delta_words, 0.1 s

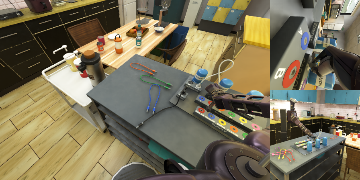R 491 523 424, 73 62 30, -33 -7 94, 0, tips 8 32 103, 13 51 106, 6 38 53, -9 36 47, -18 35 43. Base. Head -20 50. Camera 576, 0 76 65, 100 0 0

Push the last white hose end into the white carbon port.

R right 2 down 1 near 1 tipnear 1 close 1t508526488i506469484m500500500r500499501l501499501 B500500500
